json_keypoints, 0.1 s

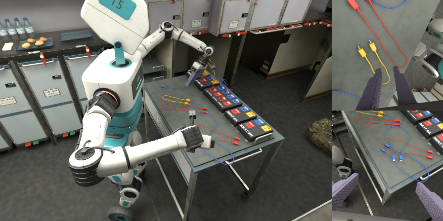R 429 -228 1068, 6 63 -78, 99 -10 0, 128. L 387 370 975, -43 -17 -89, -42 -83 36, 26. Base. Camera 387 -817 1728, -10 76 -64, 99 14 1
{"right": {"points": [421.4, -303.3, 1161.3, 355.3, -220.8, 1068.0, 502.6, -235.7, 1068.0]}, "left": {"points": [438.0, 390.7, 1081.5, 377.3, 350.7, 983.3, 396.6, 388.8, 966.6]}, "base": [0.0, 0.0, 0.000]}

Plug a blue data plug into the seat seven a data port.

{"right": {"points": [421.5, -303.1, 1161.4, 355.4, -220.6, 1068.0, 502.7, -235.5, 1068.0]}, "left": {"points": [422.9, 424.5, 1065.0, 350.1, 402.6, 969.4, 367.9, 443.0, 957.5]}}
